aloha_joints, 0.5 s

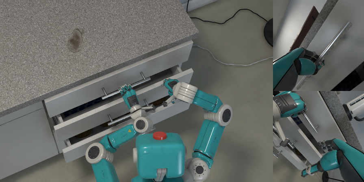R joints 128 52 -53 105 -96 114 -133, 385 -183 824, 0 0 -100, 100 0 0, 63, tips 10 -8 81, 14 69 82, 3 70 83, -8 70 80, -19 69 68. L joints 92 0 -63 103 -22 -91 60, 485 -62 789, 87 0 -50, -50 0 -87, 0, tips 10 -30 80, 14 -36 82, 2 -33 82, -8 -37 80, -18 -42 72. Torso joints 8. Camera -173 316 2328, 37 -24 -90, -44 -89 6
[1.600, 0.008, -1.099, 1.801, -0.387, -1.580, 1.053, 0.00, 0.010, -0.030, 0.080, 0.014, -0.036, 0.082, 0.002, -0.033, 0.082, -0.008, -0.037, 0.080, -0.018, -0.042, 0.072, 2.240, 0.914, -0.931, 1.826, -1.675, 1.985, -2.313, 1.00, 0.010, -0.008, 0.081, 0.014, 0.069, 0.082, 0.003, 0.070, 0.083, -0.008, 0.070, 0.080, -0.019, 0.069, 0.068, 0.008]

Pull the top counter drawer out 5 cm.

[1.612, -0.011, -1.088, 1.875, -0.385, -1.665, 1.010, 0.60, 0.010, -0.001, 0.081, 0.014, -0.063, 0.082, 0.002, -0.061, 0.082, -0.008, -0.061, 0.080, -0.019, -0.062, 0.071, 2.237, 0.914, -0.933, 1.825, -1.677, 1.983, -2.315, 1.00, 0.010, -0.008, 0.081, 0.014, 0.069, 0.082, 0.003, 0.070, 0.083, -0.008, 0.070, 0.080, -0.019, 0.069, 0.068, 0.008]
